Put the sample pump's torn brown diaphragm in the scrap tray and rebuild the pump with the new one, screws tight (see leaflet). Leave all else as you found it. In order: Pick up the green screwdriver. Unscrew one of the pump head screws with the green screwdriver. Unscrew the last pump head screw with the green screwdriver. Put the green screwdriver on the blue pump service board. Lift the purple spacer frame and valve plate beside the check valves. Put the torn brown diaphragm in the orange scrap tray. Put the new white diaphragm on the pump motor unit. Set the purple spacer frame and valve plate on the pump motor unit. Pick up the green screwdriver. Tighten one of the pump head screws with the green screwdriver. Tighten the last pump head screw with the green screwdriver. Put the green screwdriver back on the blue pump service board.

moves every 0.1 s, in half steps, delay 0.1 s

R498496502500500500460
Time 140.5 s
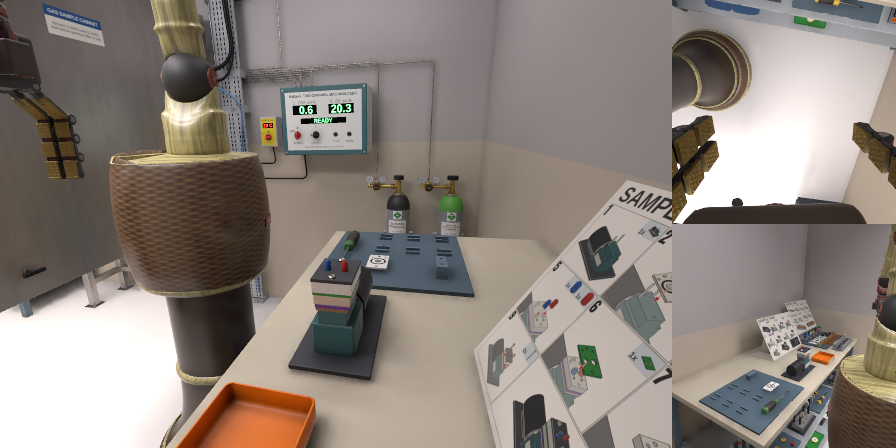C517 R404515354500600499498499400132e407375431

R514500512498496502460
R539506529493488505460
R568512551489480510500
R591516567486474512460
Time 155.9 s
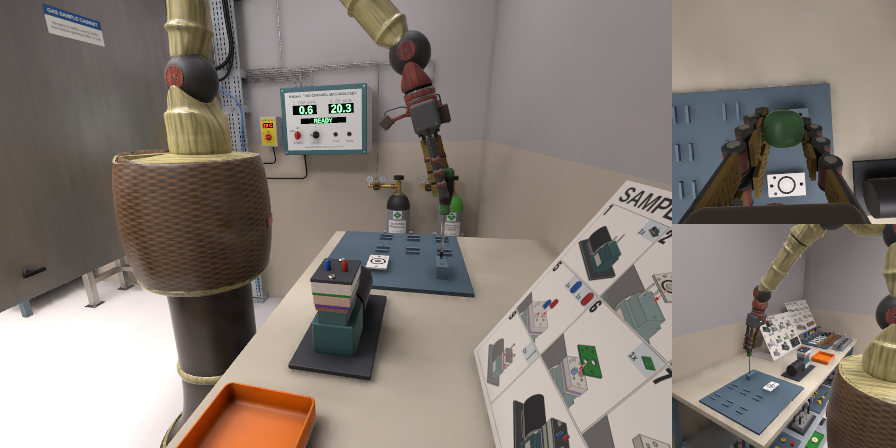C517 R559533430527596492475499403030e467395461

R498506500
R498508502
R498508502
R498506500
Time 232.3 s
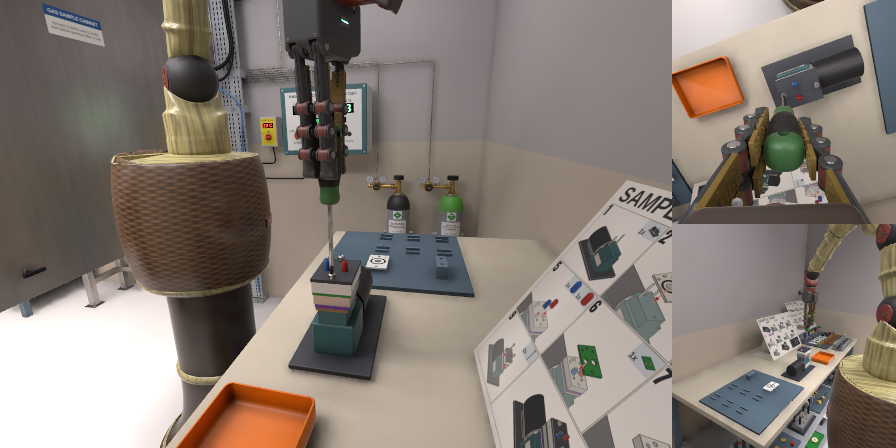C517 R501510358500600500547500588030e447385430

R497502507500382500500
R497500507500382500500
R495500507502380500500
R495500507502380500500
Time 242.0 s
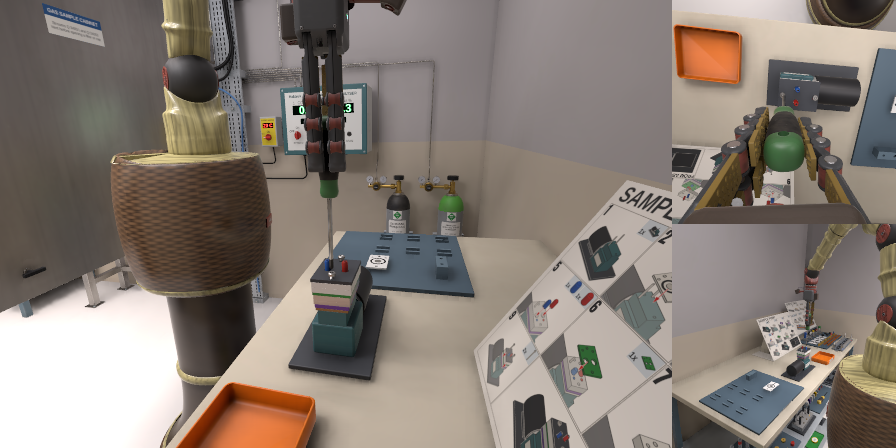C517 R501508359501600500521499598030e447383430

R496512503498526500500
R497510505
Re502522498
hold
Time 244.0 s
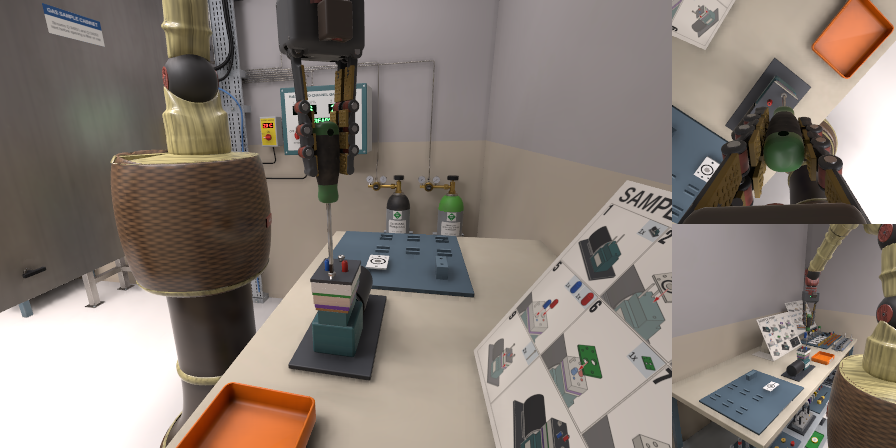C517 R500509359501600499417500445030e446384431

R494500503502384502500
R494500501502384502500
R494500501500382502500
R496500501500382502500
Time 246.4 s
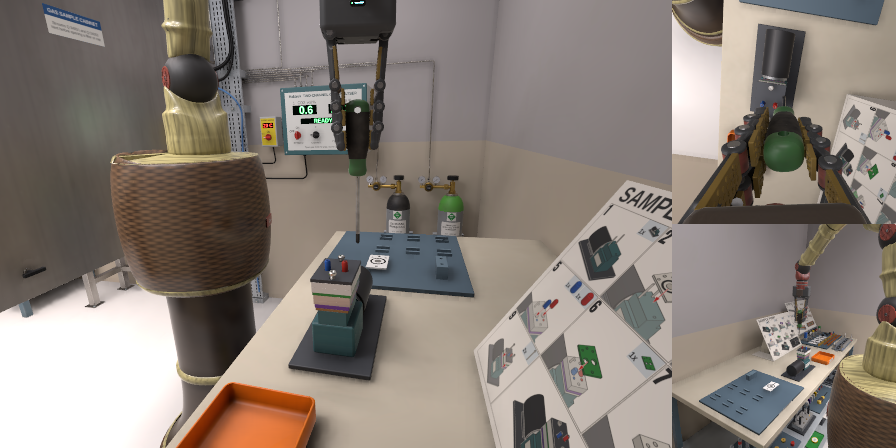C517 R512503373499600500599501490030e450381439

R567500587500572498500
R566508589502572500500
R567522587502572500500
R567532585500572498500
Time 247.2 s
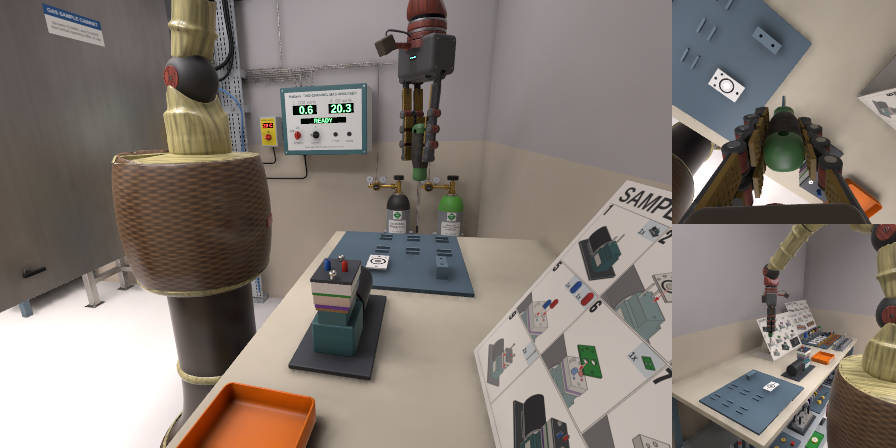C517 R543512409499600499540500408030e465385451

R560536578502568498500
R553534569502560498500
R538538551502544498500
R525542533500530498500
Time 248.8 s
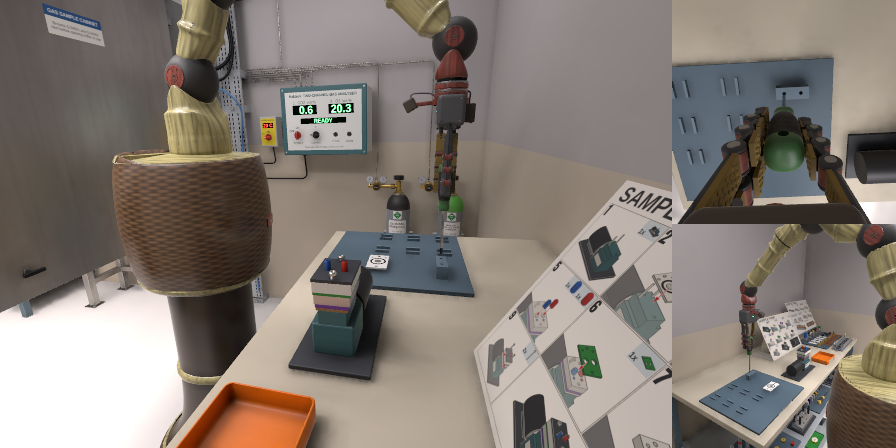C517 R560532430500600500476500403030e482397456

R498506502
R498506502
R496506503
R496506501
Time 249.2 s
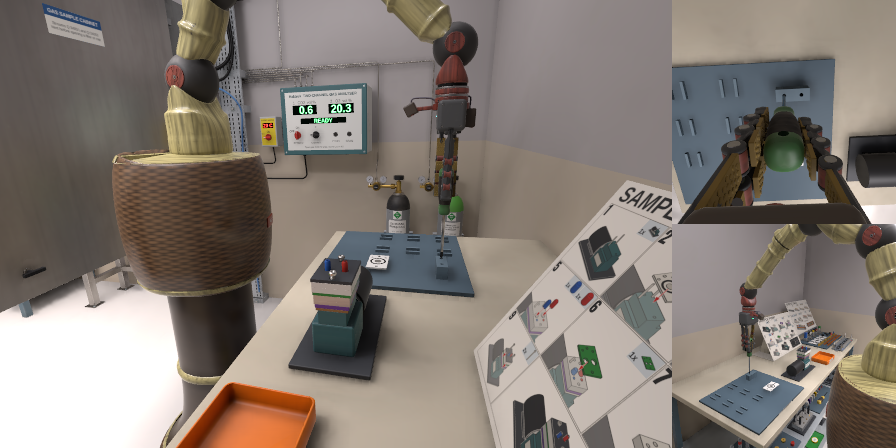C517 R561534430500600500476500403030e483398456

R496506501
R498506502
R498506502
R498506502
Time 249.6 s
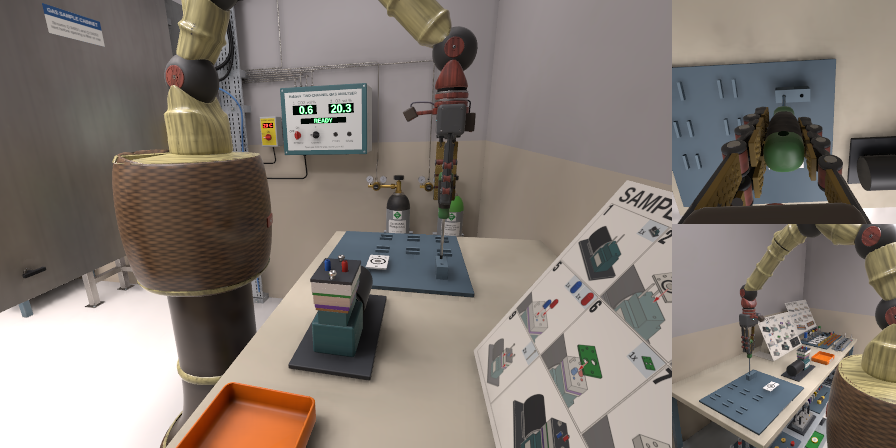C517 R561536430500600500476500403030e483399456

R498506500
R498506500
R496506501
R498506502
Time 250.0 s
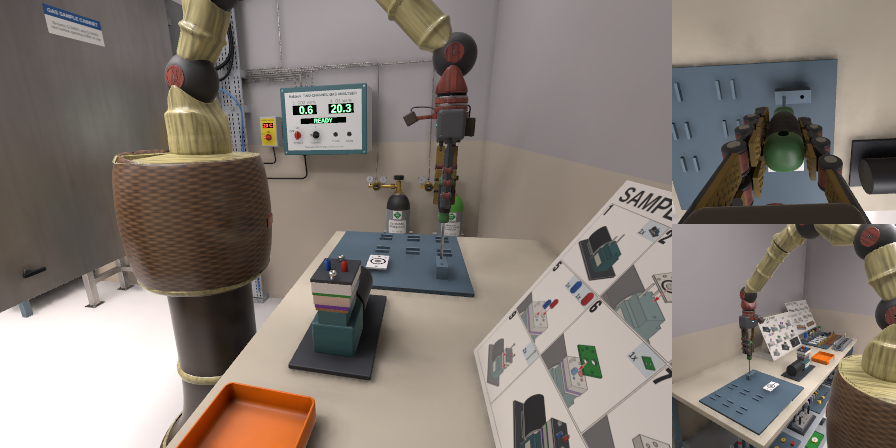C517 R561538430500600500476500403030e484401455

R498506502
R498506502
R496506503
R496506503
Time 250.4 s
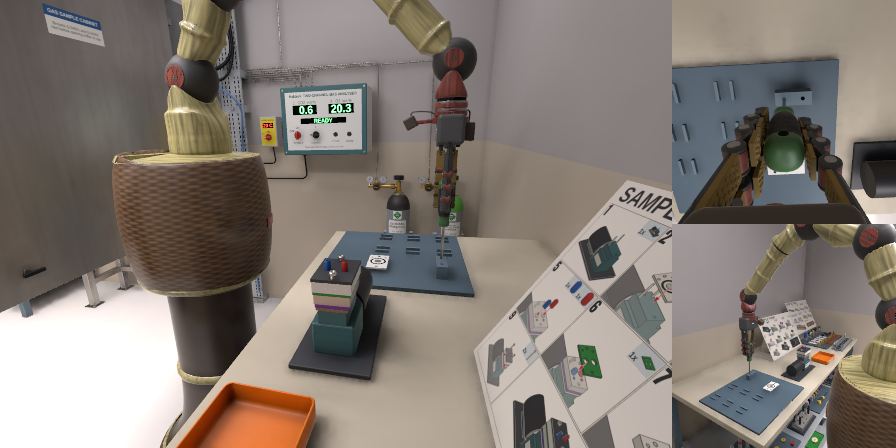C517 R561541430500600500476500403030e485402455

R496506501
R498504500
Re502518498
R498496502
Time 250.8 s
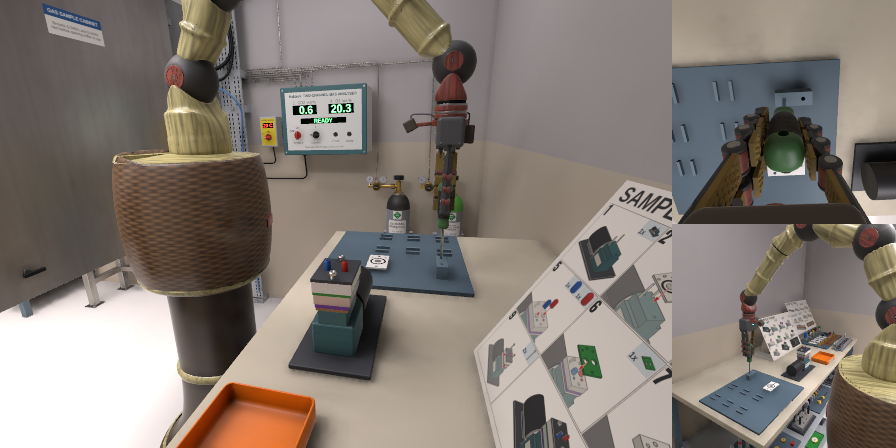C517 R561542430500600500476500403030e486403455

hold
hold
hold
hold
hold
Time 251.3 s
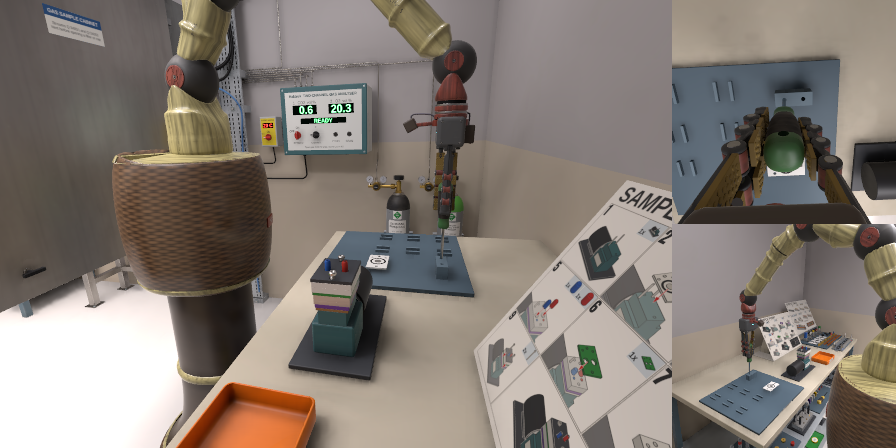C517 R561542430500600500476500403030e485403455

R496496501502500500522
hold
hold
hold
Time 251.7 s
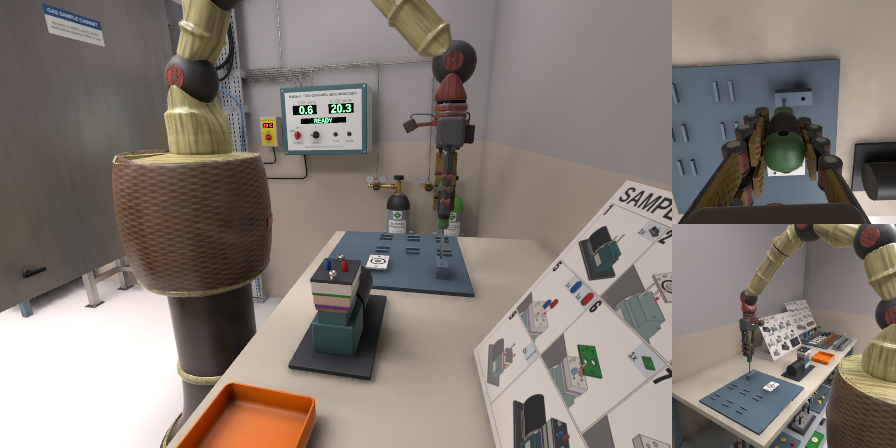C517 R561542430500600501476501403031e485403455

hold
hold
hold
hold
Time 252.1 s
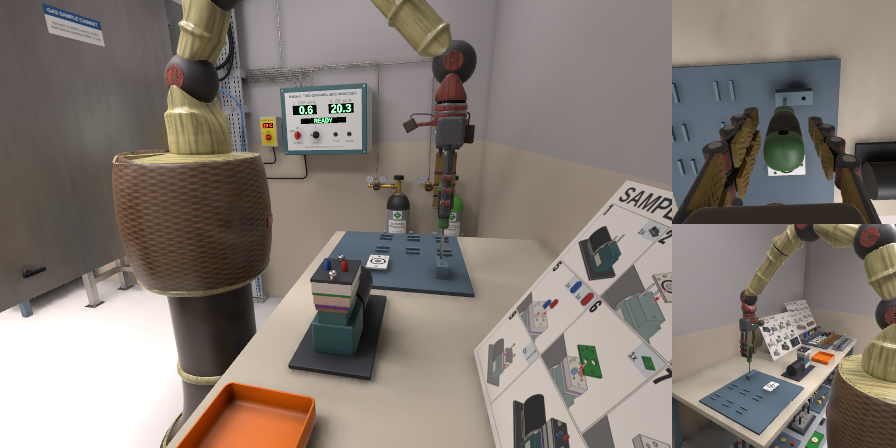C517 R561541430500600501476501403052e485403455

R492496503
R468494505
R444492506
R428490505
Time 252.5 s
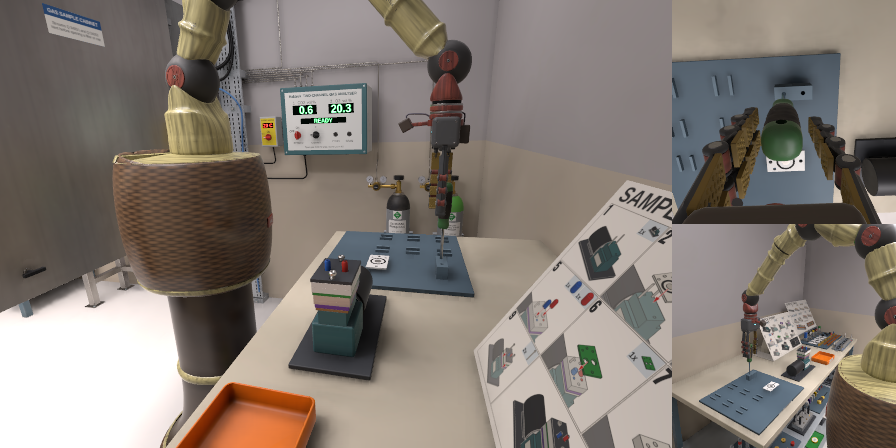C517 R557541430500600501476501403052e484402455

R421490498500500500540
R422492477
R426494450
R430494423
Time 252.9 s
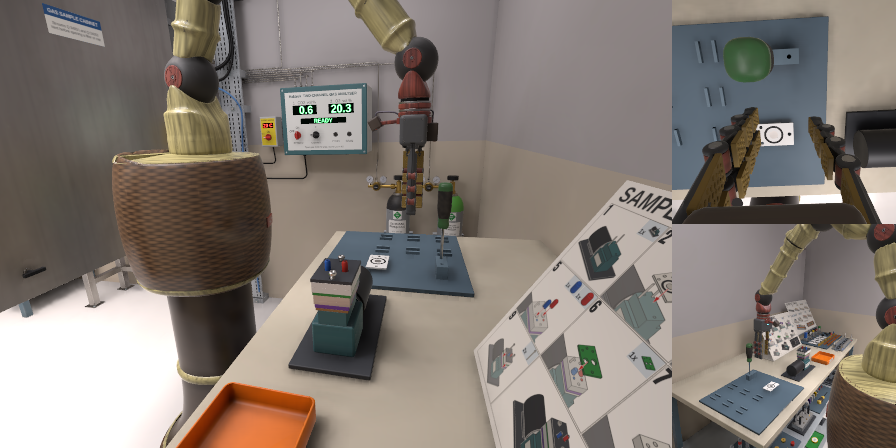C517 R541540427501600501476501403053e475395455

R433494405
R436492396
R436492396
R436492398
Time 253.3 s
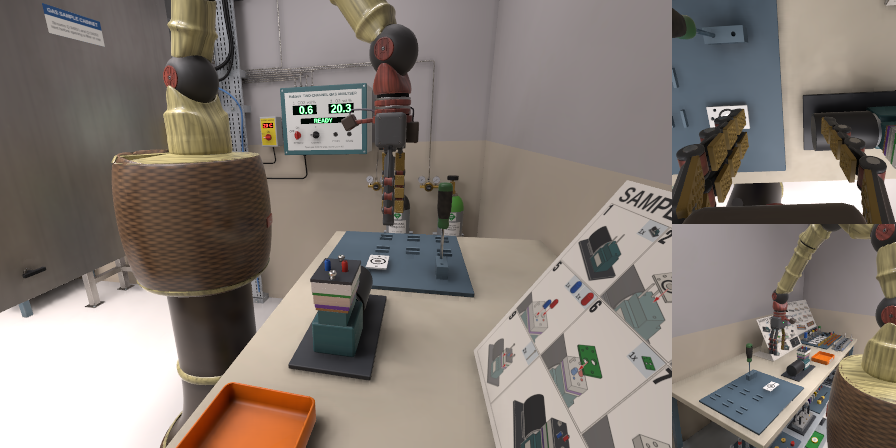C517 R527539407501600501476501403084e467393446

R437492400
R437492400
R437494400
R439494400
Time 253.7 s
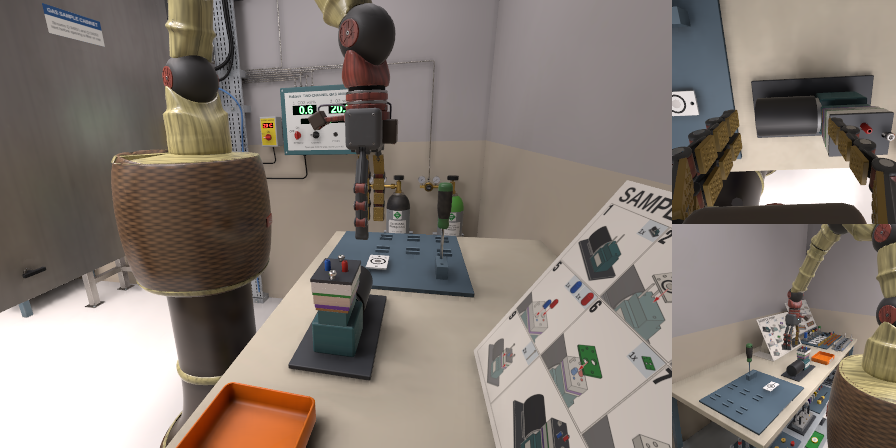C517 R513538385501600501476501403092e460393435

R444498409
R458510431
R472526460
R487538484
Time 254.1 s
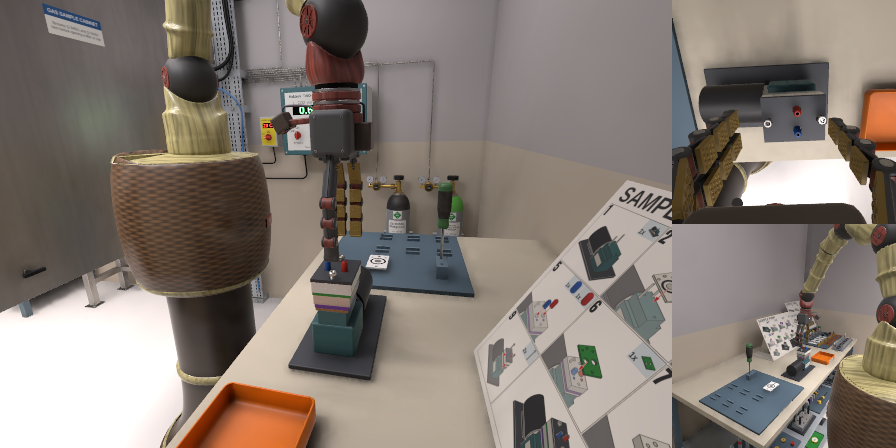C517 R503540368501600501476501403092e456396425

R496546499
R498548502
R498546502
R498544500
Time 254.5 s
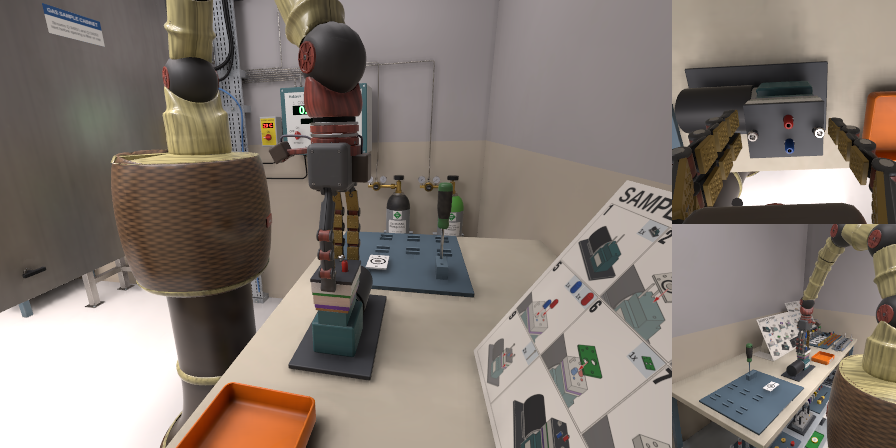C517 R502551366500600501476501403092e458403421

R496538503
R498520502
hold
hold
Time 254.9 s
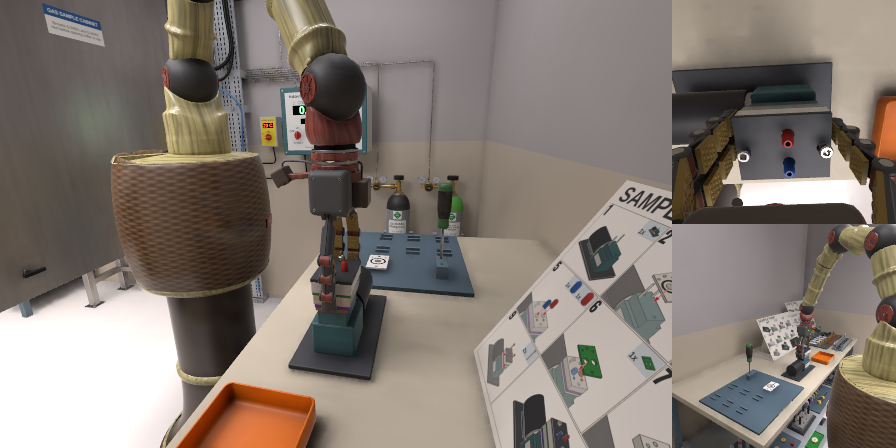C517 R502558366500600501476501403092e460408418

hold
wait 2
R496496503
hold
hold
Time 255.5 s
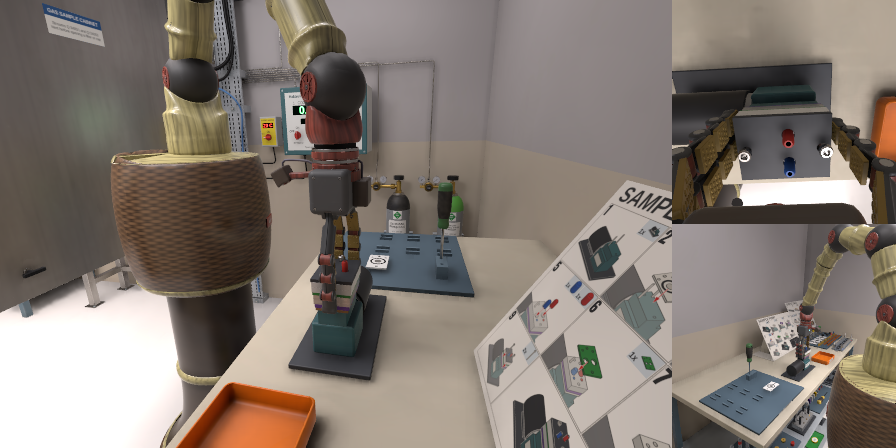C517 R502557366500600500476500403092e460408418

R496496503
R496496503500498500481
hold
hold
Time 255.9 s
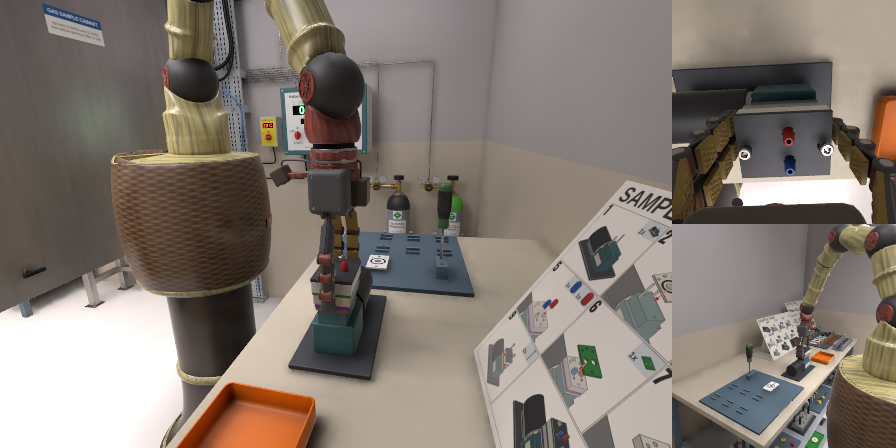C517 R502557366500600500477500403092e460407418

hold
hold
hold
hold
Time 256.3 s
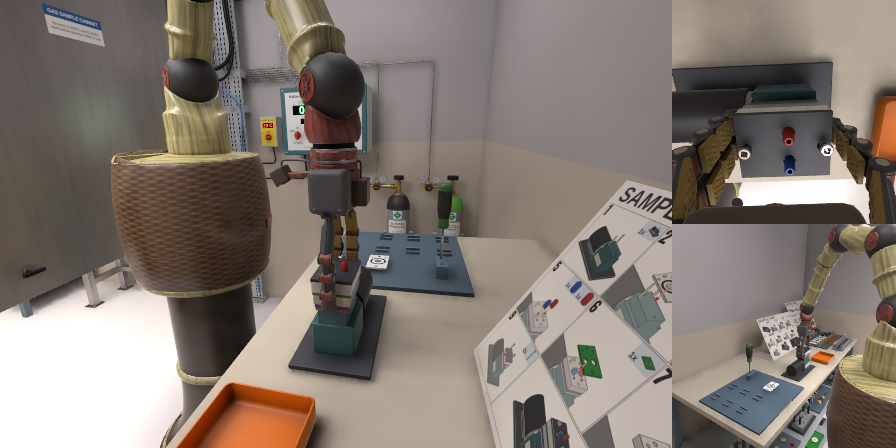C517 R502557366500600501477500403085e460407418

hold
hold
R498498502500502500494
R498492502
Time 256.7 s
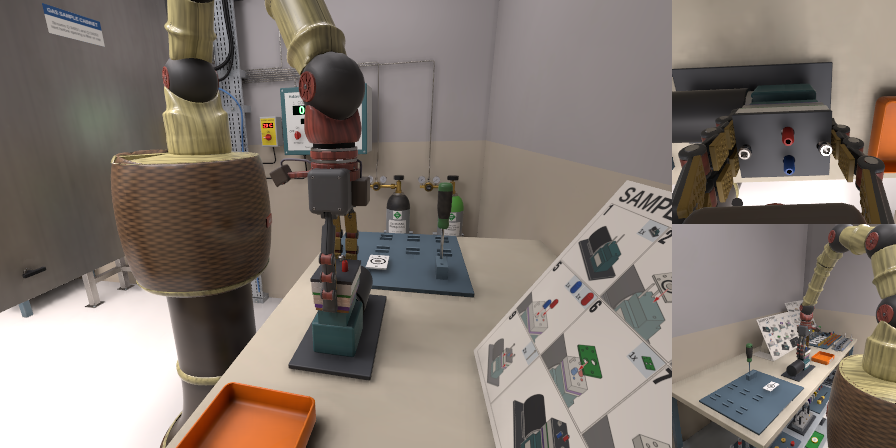C517 R502557366500600500477500403078e460407418

R498482502
R498476502
hold
R496486503
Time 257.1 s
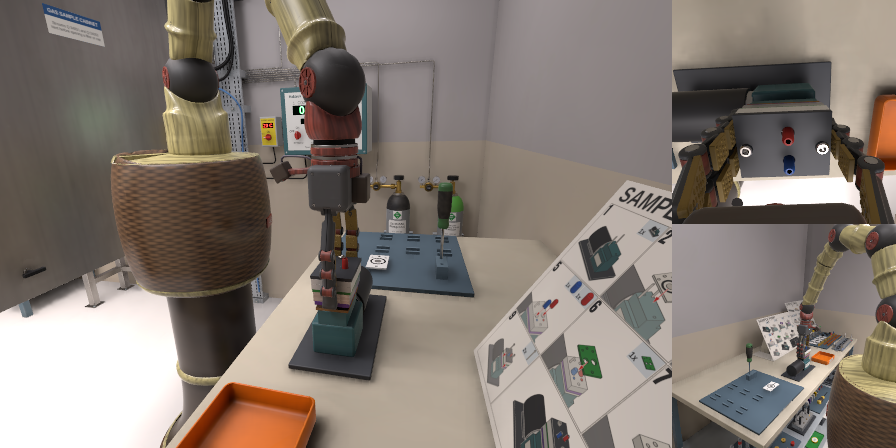C517 R502556366500600500476500403077e459406419

hold
hold
hold
hold
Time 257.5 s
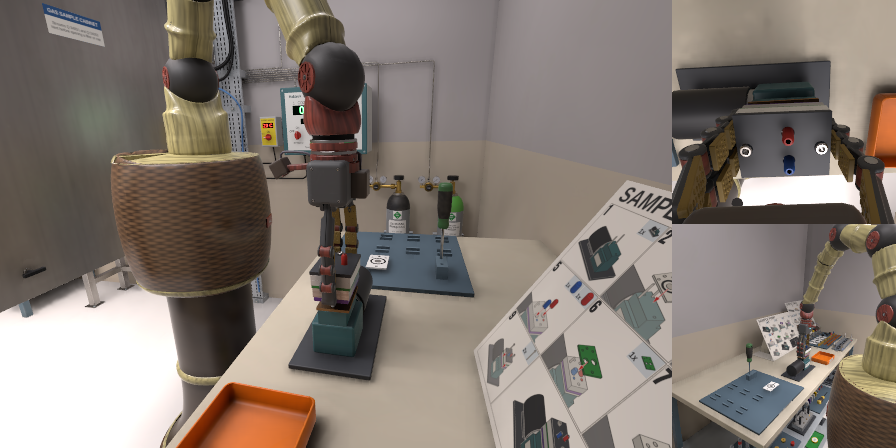C517 R502555366500600501476500403077e459406419

R498470502
R498446502
R499432506
R499438518
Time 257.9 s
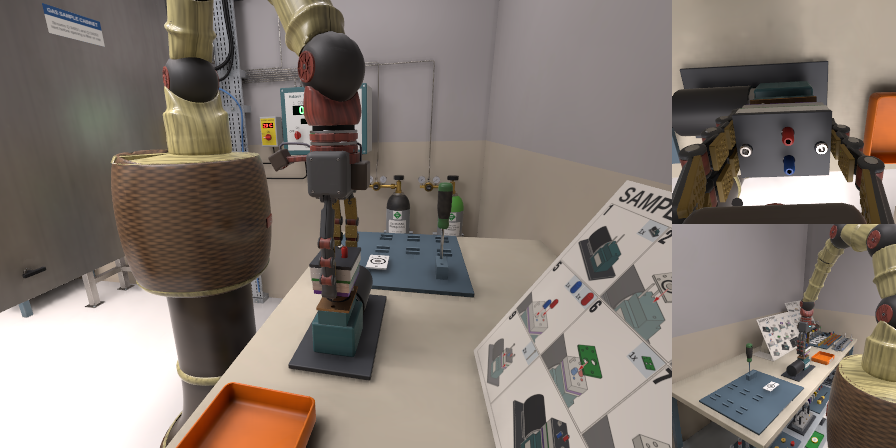C517 R502550366500600500476500403077e458402421

R503462548
R508490582
R508508606
R508508612
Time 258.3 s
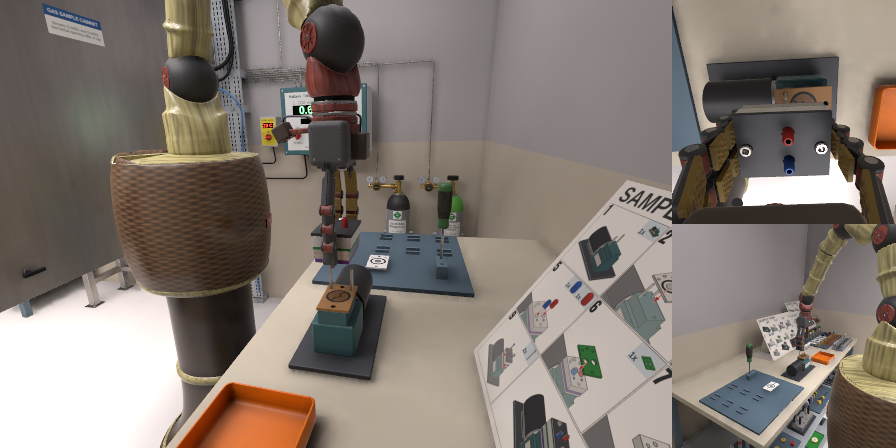C517 R503543376500600500476500403077e456396428

R509506614
R506506612
R506508612
R508510612
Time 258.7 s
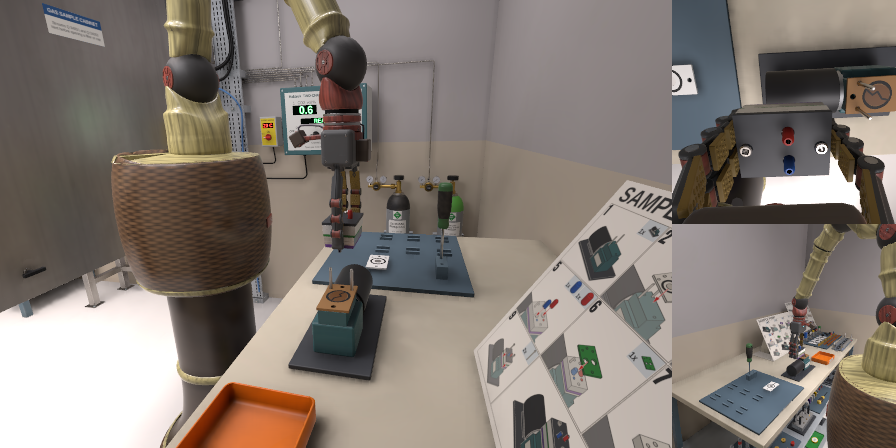C517 R505546400500600500476499403077e458392440

R508512612
R508514610
R508520610
R508522610
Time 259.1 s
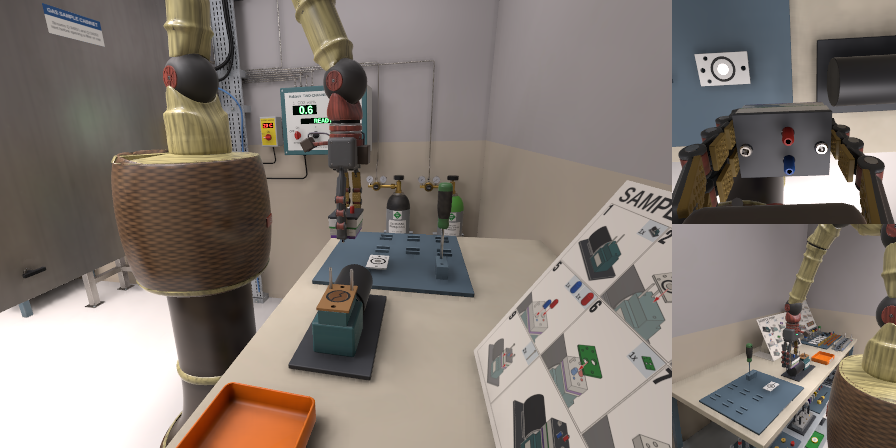C517 R507550423500600500476500403077e461391450

R508526610
R508530608
R508534606
R507534604
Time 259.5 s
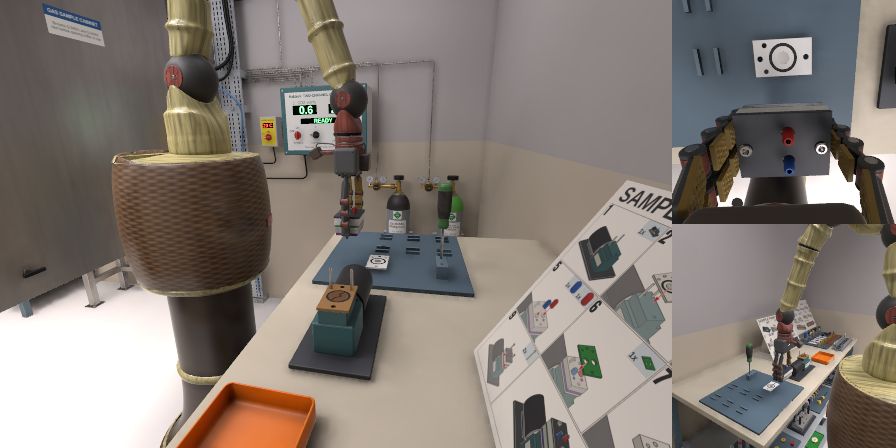C517 R510557447500600500476500403077e467393461

R506532594
R505532578500498498500
R503534548
R501538522502500500500
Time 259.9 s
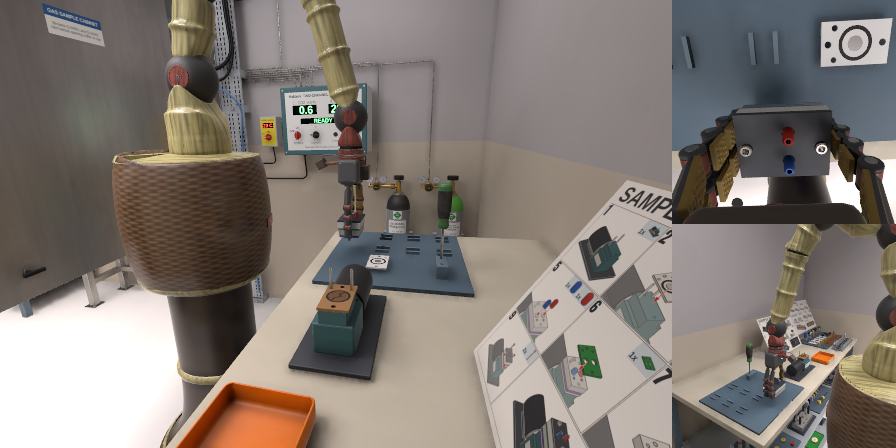C517 R511565467500600499477499403077e474398472

R499538504
R500534498
R500524498
R496516501
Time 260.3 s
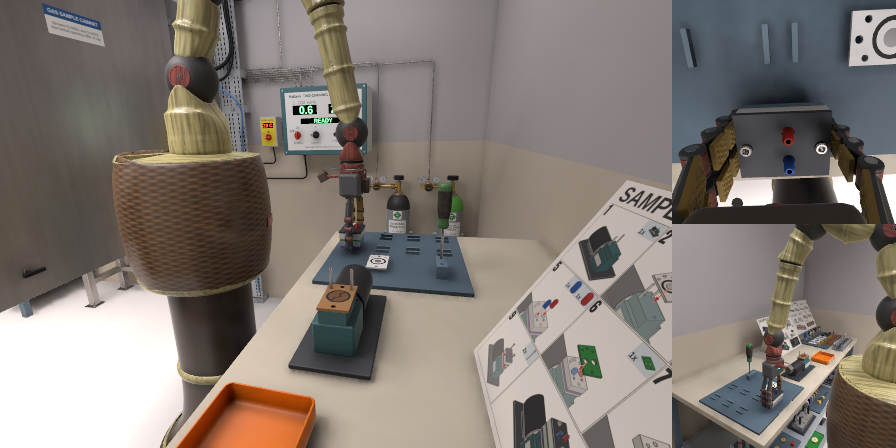C517 R512574470500600500477500403077e480405473

R498504500
hold
hold
hold
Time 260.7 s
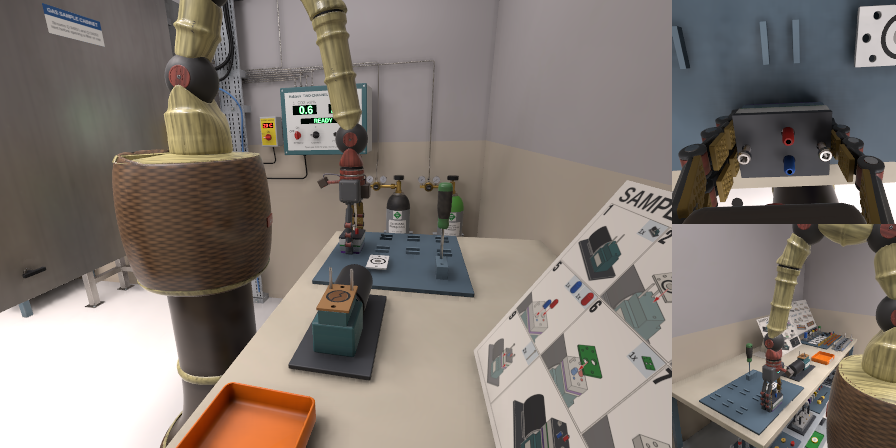C517 R512577470500600500477500403077e482408473

R498498498500500500513
hold
hold
hold
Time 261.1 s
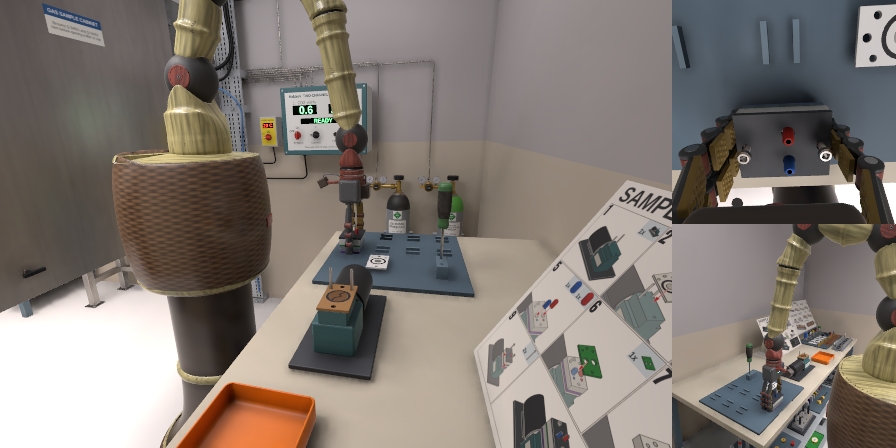C517 R512577470500600500477500403078e482408473

hold
hold
R498492498
R498468498
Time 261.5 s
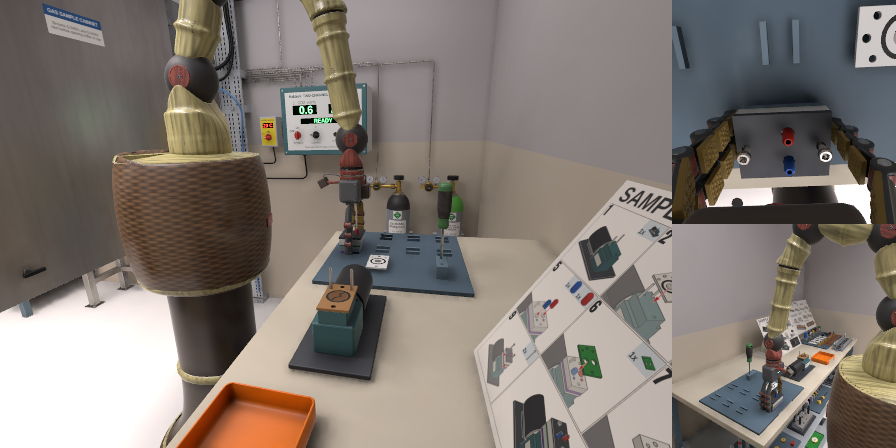C517 R512577470500600500477500403091e482408473

R498440498
R498420498
R496416488500506500472
R495430452500522500500
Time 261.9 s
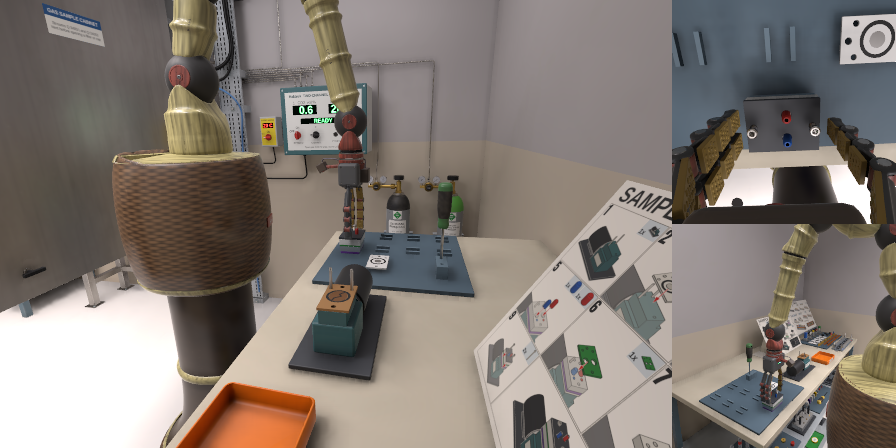C517 R512564469501600500476500403091e475399473

R491450412500540502500
R489464386500552502500
R490468376500556500500
R490468376498556500500
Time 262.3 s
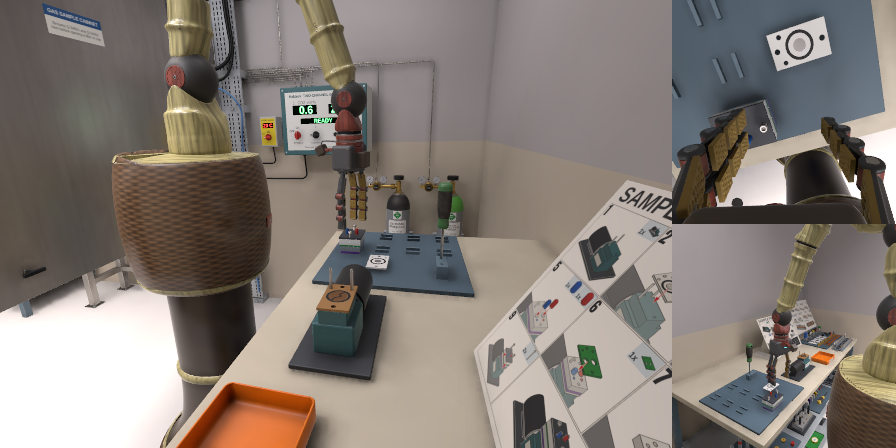C517 R510554451500600501449501414075e467392465

R486468379498556502500
R486470379498556502500
R486472379498558500500
R488476376496558501500
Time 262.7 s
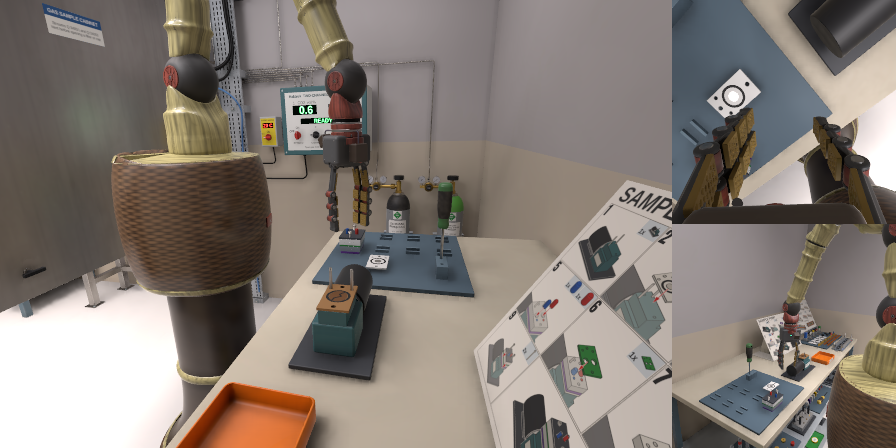C517 R508548425501600502419501442063e461389452

R486480377496556503500
R486482377498556502500
R488484376498556500500
R488484378498556500500
